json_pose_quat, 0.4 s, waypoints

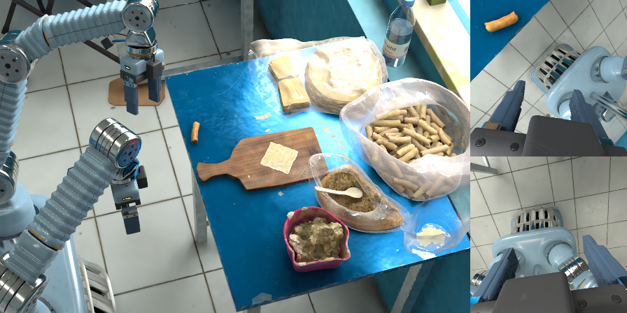R 356 -139 912, 0 0 -100, 0 -100 0, 94. L 448 150 877, -13 -34 -93, -77 -55 31, 65. Camera 322 -993 2286, 17 55 -82, 96 -28 1
{"right": {"position": [0.356, -0.139, 0.912], "rotation": [0.000, -1.000, 0.000, 0.001], "gripper": 0.094}, "left": {"position": [0.448, 0.150, 0.877], "rotation": [0.185, 0.881, -0.436, 0.021], "gripper": 0.065}}

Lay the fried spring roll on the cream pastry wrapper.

{"right": {"position": [0.356, -0.139, 0.913]}, "left": {"position": [0.490, 0.140, 0.864], "rotation": [0.244, 0.780, -0.572, 0.072], "gripper": 0.058}}
